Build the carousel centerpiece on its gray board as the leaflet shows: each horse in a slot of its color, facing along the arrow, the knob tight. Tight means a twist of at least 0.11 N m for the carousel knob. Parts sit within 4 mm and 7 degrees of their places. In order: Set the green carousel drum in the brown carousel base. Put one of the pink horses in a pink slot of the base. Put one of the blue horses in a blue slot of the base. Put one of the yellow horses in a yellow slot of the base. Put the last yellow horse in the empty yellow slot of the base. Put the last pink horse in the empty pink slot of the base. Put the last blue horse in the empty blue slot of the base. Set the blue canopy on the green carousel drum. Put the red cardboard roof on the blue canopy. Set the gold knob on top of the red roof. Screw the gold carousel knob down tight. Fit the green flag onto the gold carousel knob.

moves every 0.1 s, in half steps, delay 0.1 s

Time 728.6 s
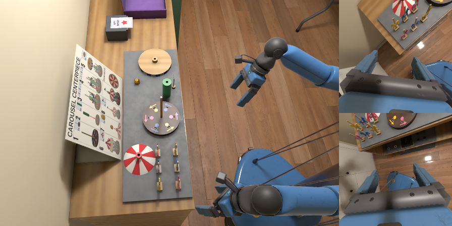C562 R572721386460587471492529596094e669691383 L537721287452586515570527567094e643690283

hold
B502499502
B506495506
B511490511
B517485517
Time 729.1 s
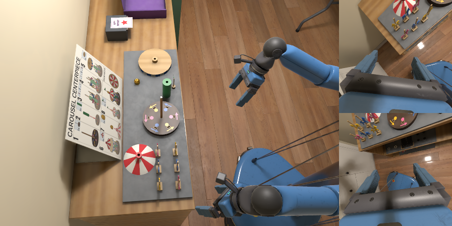C562 R570721386461587471491528596094e668691385 L537721287451586515569527567094e642690284

B522481522
B527477527
B531474531
B535471534
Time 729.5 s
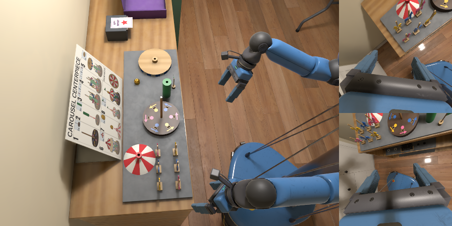C562 R559721391463587468484528595094e658691395 L533721290450586511563527572094e639690293

B537470537
B539468539
B540468540
B540467540
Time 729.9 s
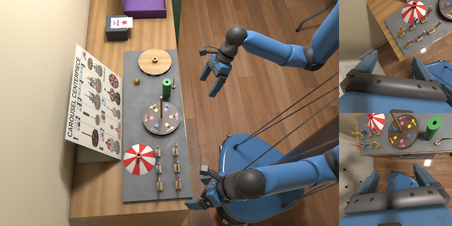C562 R540721396467587464473528592094e639691411 L526721292450586505555527579094e632690307

B539468539
B537469537
B535471535
B531474532
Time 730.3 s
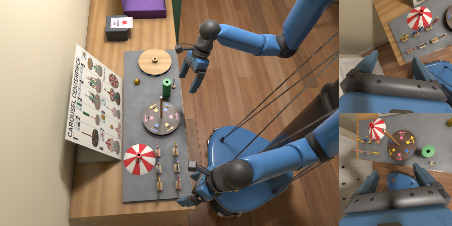C562 R521721399472587460463529588094e617691426 L519721295449586499545527585094e622690322

B527477528
B523481523
B518485518
B512489513
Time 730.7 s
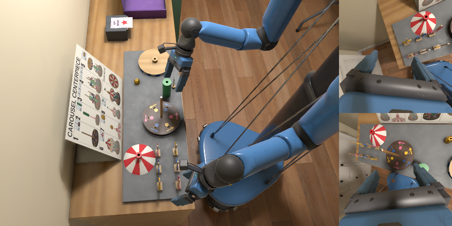C562 R507721399475587458456529585094e600691435 L514721295450586495538527588094e614690331

B507494507
hold
hold
hold
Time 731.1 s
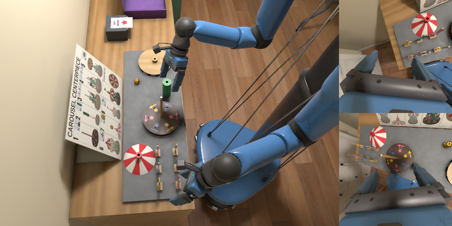C562 R504721399476587457454529584094e595691437 L513721295450586494536527589094e611690334

hold
hold
hold
R497506510500502503500
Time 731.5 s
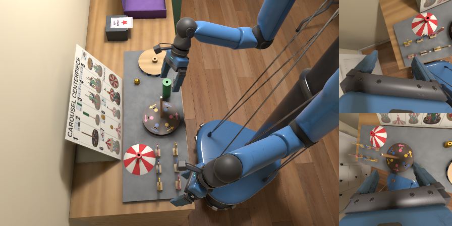C562 R505721399476587457454528584094e595691437 L513721295450586494536527589094e612690334

R498514518500504507476
R498520528502510516500
R493524535501516529500
R489528540502518540500
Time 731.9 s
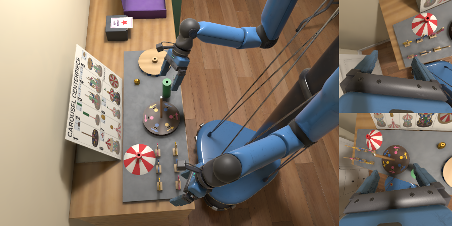C562 R504725404466585459456524587094e600690438 L513721295450586494536527589094e612690334

R486530545506522545500
R487528544507522547500
R489528540506518545500
R493530535505512534500
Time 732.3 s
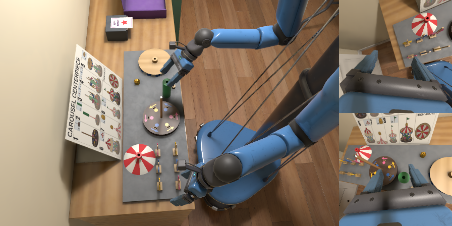C562 R501731413434569470465507593070e617688439 L513721295450586494536527589094e612690334

R497532527505508521500
R498528514503504510500
R498522504
R498512501
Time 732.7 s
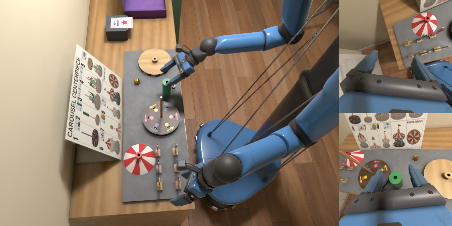C562 R500738418424560475469500595070e623686439 L513721295450586494536527589094e612690334

R500504500
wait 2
R500500500
R500502500
R500516497
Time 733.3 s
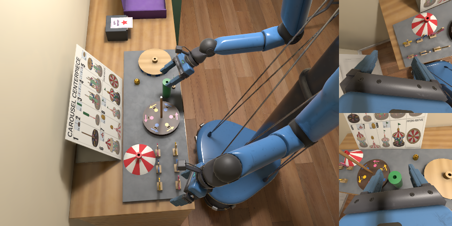C562 R500739418424560475469500595070e622686439 L513721295450586494536527589094e612690334

R503532493500500500484
R501546492
R501552494
R502542496
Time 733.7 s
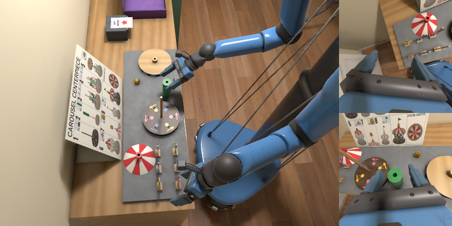C562 R500745417424560475469500595067e621686440 L513721295450586494536527589094e612690334

R502528499
R500514500
hold
hold
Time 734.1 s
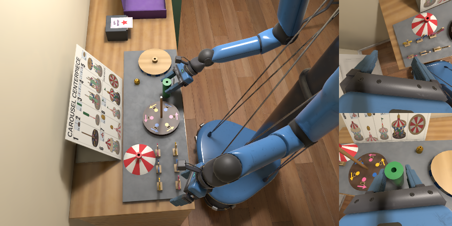C562 R500752416424560475469500595054e619687440 L513721295450586494536527589094e612690334

R501500502500500500460
R500500500500500500460
R500500500500500500460
R500500500500500500460
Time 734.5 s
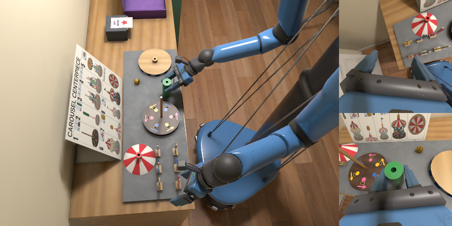C562 R500752416424560475469500595042e619687440 L513721295450586494536527589094e612690334

R500500500500500500490
R500500500500500500490
R500500500500500500490
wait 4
R500490500 L495502511
R500476500 L489508523501504502460
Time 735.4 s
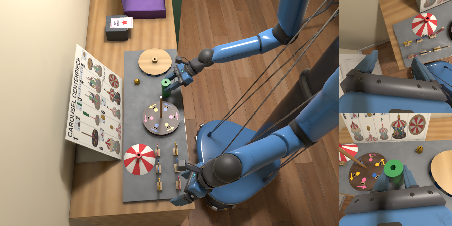C562 R500752416424560475469500595039e618687440 L513721295450586494536527589094e612690334

R500454493500498500500 L479514540505516504460
R499432486501496502500 L471518555510528507460
R496414474501490502500 L468520565517540510460
R494406460500484500500 L471520565523550511470
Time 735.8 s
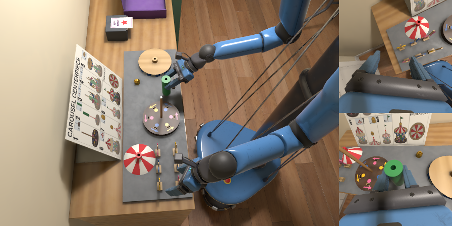C562 R500742415424560474467500595039e621686441 L509724304447585503546525585074e611690333

R493402449500480500500 L472518564525554511500
R491404443500478500500 L472518564526556508500
R491406440497476500500 L474516566527556507500
R490408435497476500500 L477516564528556505500
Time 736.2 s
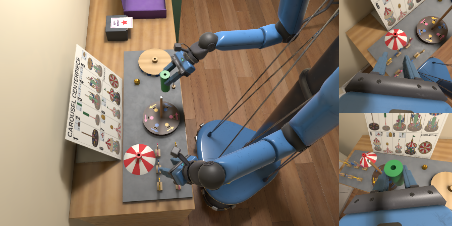C562 R499721404429560464455499589039e619687442 L503728318450577539575516565044e604691330

R489410434500478500500 L480518564528556502500
R489414434500480500500 L480520564529554499500
R492432437500484500500 L478526568528552495500
R492456444498490501500 L476530566524548492500
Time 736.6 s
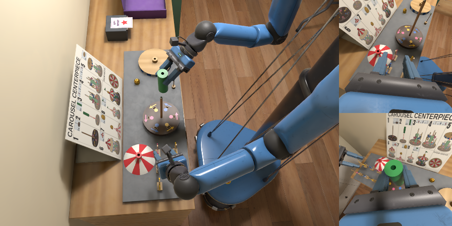C562 R497702390435560453441500581039e607689441 L498733333472565571595506531044e587689323

R493490463498494501500 L482530550514530495500
R496516484 L488528531506512498500
R501522494 L496522515
R504518499 L501514504
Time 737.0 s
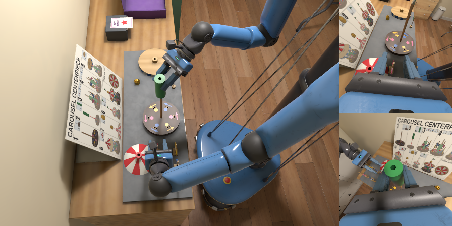C562 R495698382438560450437500577039e601690440 L494740344494556583600500508044e571684319

R503512500 L502508499
R500506500
hold
R500502500
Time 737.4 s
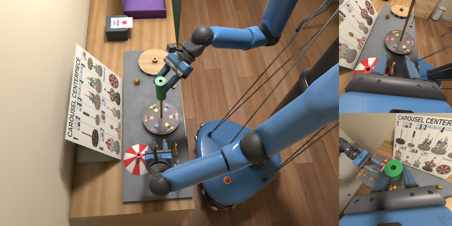C562 R495701382438560449437500577039e602690440 L494742345493556583600500508044e570684319

hold
R501500502
hold
hold
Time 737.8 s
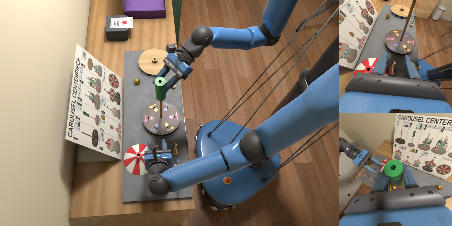C562 R495702382438560449437500577039e602690440 L494742345493556583600500508044e570684319

hold
R500500500498500501500
R501500502
R504502505497500502500
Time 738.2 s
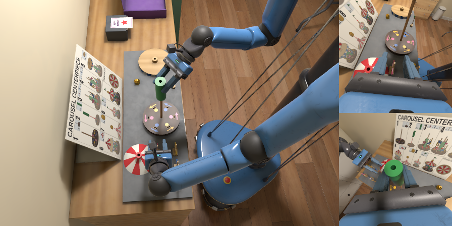C562 R495702382438559449437500577039e603690440 L494742345493556583600500508044e570684319

R505502504
R504506502498500501500
R501508502
R500510500
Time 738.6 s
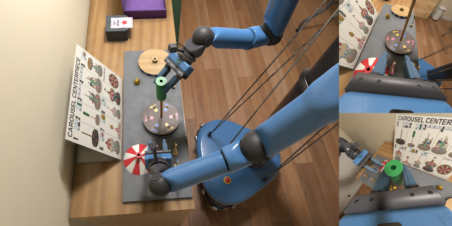C562 R496703382437558448437500577039e604690441 L494742345493556583600500508044e570684319

R500512500
R500512500
R500510500
R500506500
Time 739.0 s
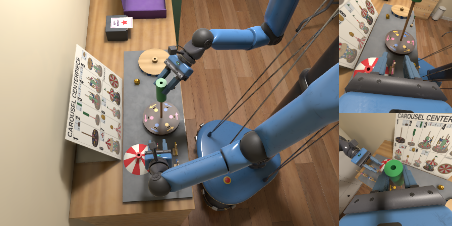C562 R496705382437558448437500577039e605690441 L494742345493556583600500508044e570684319

R500504500
hold
hold
hold
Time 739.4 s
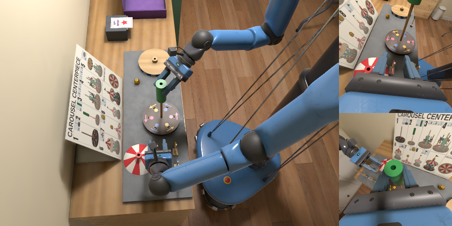C562 R496707382437558448437500577039e605690441 L494742345493556583600500508044e570684319

R501514502
R503532500
R502556499
R500580500
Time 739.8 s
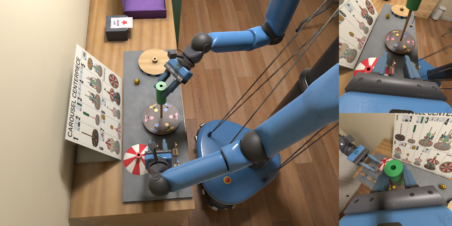C562 R496712382437558448437500577039e606690442 L494742345493556583600500508044e570684319

R501594502
R501598502
R500596500
R500586500
